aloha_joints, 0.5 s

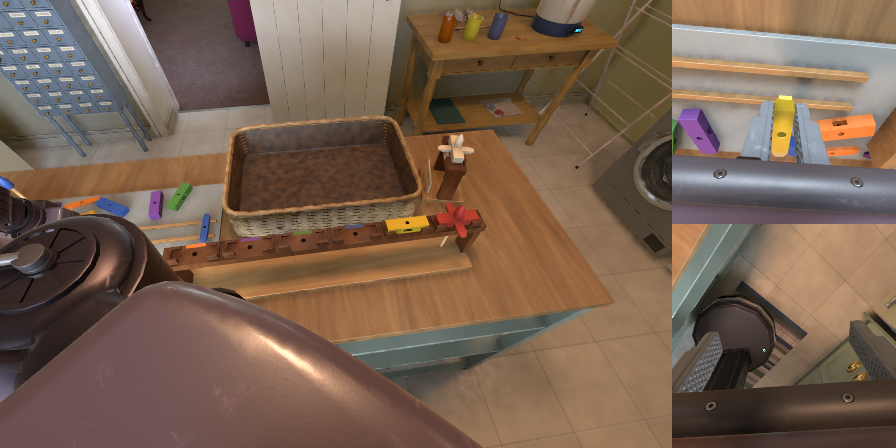R joints 140 50 -142 93 -79 29 122, 495 -364 1176, 0 0 -100, 0 -100 0, 110. L joints 87 135 -112 80 -45 9 83, 63 761 967, 24 25 -94, -70 72 1, 17. Torso joints 840. Base. Head 36 54. Camera 113 47 1544, 47 35 -81, 59 -80 0
[1.510, 2.354, -1.960, 1.401, -0.790, 0.156, 1.452, 0.15, 2.445, 0.875, -2.471, 1.628, -1.381, 0.505, 2.129, 1.00, 0.840, 0.000, 0.000, 0.000, 0.635, 0.946]

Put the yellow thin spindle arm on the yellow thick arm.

[1.344, 2.357, -1.656, 1.553, -0.984, 0.241, 1.371, 0.00, 2.447, 0.874, -2.471, 1.627, -1.382, 0.507, 2.128, 1.00, 0.839, 0.000, 0.000, 0.000, 0.635, 0.946]
